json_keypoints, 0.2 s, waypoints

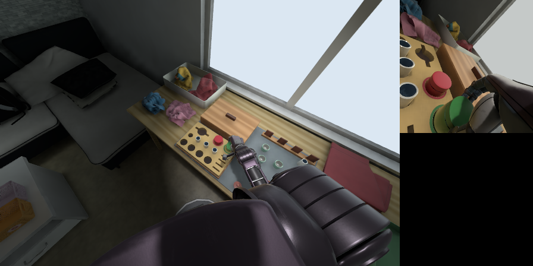R 374 -308 850, 19 -8 -98, 92 -34 21, 45, tips 13 5 105, 20 63 105, 5 63 105, -8 34 48, -18 34 44. Base. Head -21 57. Camera 115 -27 1510, 51 -19 -84, -35 -94 0
{"arm": {"points": [350.4, -298.6, 966.9, 343.9, -297.1, 842.7, 403.5, -318.9, 856.3], "thumb": [12.7, 5.4, 104.5], "index": [20.1, 62.7, 105.3], "middle": [5.2, 63.1, 105.2], "ring": [-8.2, 34.2, 47.8], "little": [-18.1, 33.7, 43.7]}, "base": [0.0, 0.0, 0.000], "head": [-0.359, 1.001]}

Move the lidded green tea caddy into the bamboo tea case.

{"arm": {"points": [349.7, -300.3, 966.0, 350.0, -301.2, 843.4, 395.9, -318.0, 853.8], "thumb": [13.7, 25.2, 102.5], "index": [19.1, 51.9, 103.4], "middle": [5.0, 54.2, 102.9], "ring": [-8.3, 34.4, 47.6], "little": [-17.8, 33.7, 43.8]}, "head": [-0.357, 1.001]}
